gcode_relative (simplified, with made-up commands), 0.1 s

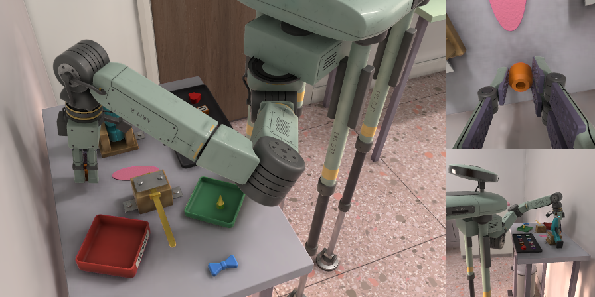R 674 -139 1053, 12 -11 -99, 67 74 0, 26. Base. Camera 955 467 1696, -55 -47 -69, -66 75 1

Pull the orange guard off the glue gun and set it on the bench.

G91 G1 X0.0 Y0.1 Z-5.1 A0.0 B0.0 C0.0 S0.5
